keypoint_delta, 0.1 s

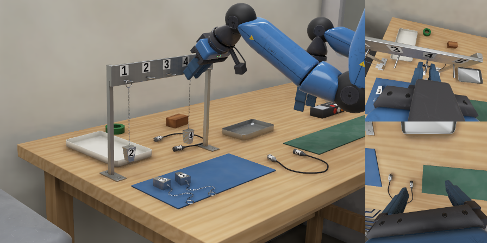R 376 411 1584, -12 99 -3, 52 9 85, 94. L 34 294 1453, -49 71 51, 72 0 70, 19. Camera 542, 1 29 96, 100 -2 0

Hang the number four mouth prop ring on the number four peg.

R500500500 L499502500487499488514499514
